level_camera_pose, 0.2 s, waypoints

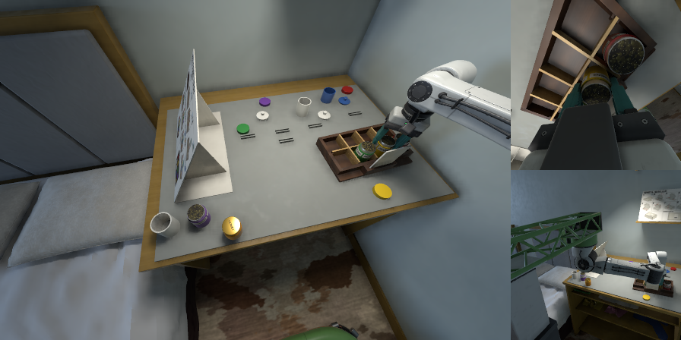R 456 456 397, -1 100 -1, 87 0 -49, 53. Base. Head -12 58. Camera 541, 0 85 53, 100 0 0
R614614349499600499587500451053 B500500500 E500500

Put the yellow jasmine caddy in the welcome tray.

R614616349500600499587500451068
